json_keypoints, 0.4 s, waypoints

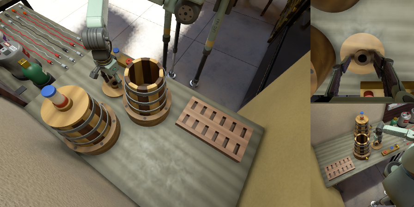R 610 -215 51, 0 0 -100, -17 -98 0, 63. Base. Camera 914 148 652, -41 -19 -89, -41 91 -1
{"arm": {"points": [610.4, -214.4, 170.7, 617.4, -173.5, 50.6, 602.8, -255.7, 50.8]}, "base": [0.0, 0.0, 0.000]}

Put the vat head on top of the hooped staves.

{"arm": {"points": [610.3, -214.3, 158.7, 617.4, -173.5, 38.6, 602.8, -255.7, 38.8]}}
